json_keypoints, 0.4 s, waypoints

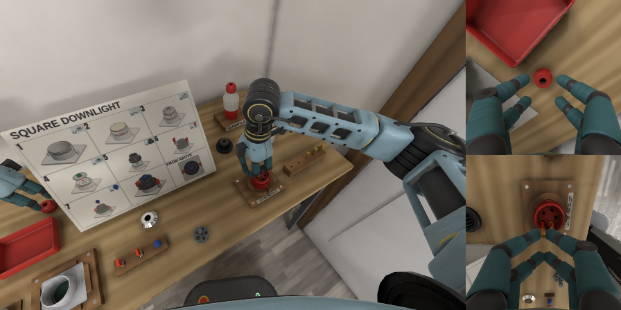R 417 -90 873, -1 0 -100, -91 -42 1, 3, tips 19 -10 131, 19 10 131, -19 7 130, -19 -5 130. L 406 517 824, 0 0 -100, 33 94 0, 35, tips 18 26 131, 19 -26 131, -19 -26 131, -19 26 131. Base. Head -6 53. Camera 127 -6 1324, 60 -6 -80, -10 -99 0
{"right": {"points": [418.2, -90.4, 993.4, 428.0, -85.5, 873.4, 406.9, -95.4, 873.5], "thumb": [18.8, -9.7, 130.6], "index": [18.6, 9.7, 131.3], "middle": [-18.6, 7.2, 130.3], "ring": [-18.6, -5.4, 130.4]}, "left": {"points": [406.4, 517.0, 944.3, 415.4, 543.2, 824.3, 397.2, 491.0, 824.3], "thumb": [18.2, 25.5, 130.9], "index": [18.6, -26.0, 131.0], "middle": [-18.6, -25.6, 131.3], "ring": [-18.6, 25.6, 131.2]}, "base": [0.0, 0.0, 0.000], "head": [-0.100, 0.919]}

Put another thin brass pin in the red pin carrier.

{"right": {"points": [418.2, -90.4, 981.6, 426.5, -86.1, 861.5, 408.4, -94.6, 861.6], "thumb": [18.8, -4.7, 128.8], "index": [18.6, 1.7, 128.0], "middle": [-18.6, 2.5, 128.2], "ring": [-18.6, -0.7, 128.2]}, "left": {"points": [406.5, 517.0, 944.2, 415.4, 543.3, 824.2, 397.2, 491.1, 824.2], "thumb": [18.2, 25.7, 131.0], "index": [18.6, -25.3, 131.2], "middle": [-18.6, -25.8, 131.3], "ring": [-18.6, 25.9, 131.2]}, "base": [0.0, 0.2, 0.000]}
